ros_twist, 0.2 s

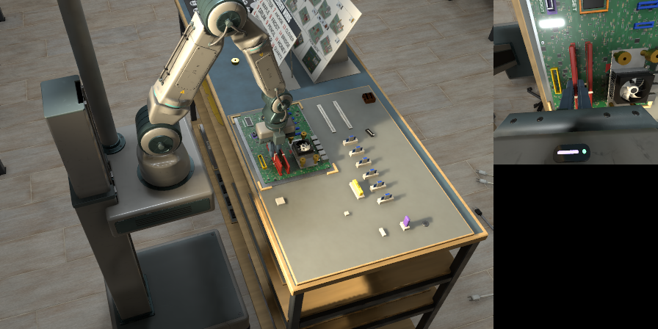R 399 2 62, 0 0 -100, 100 -1 0, 6. Base. Camera -25 -1017 1257, 20 63 -75, 95 -32 -1

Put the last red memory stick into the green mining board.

twist: {linear: {x: 0.000, y: 0.000, z: -0.017}, angular: {x: 0.00, y: 0.00, z: -0.02}}
gripper: {position: 0.000}
cmd_vel: {linear: {x: 0.000, y: 0.000}, angular: {z: 0.00}}
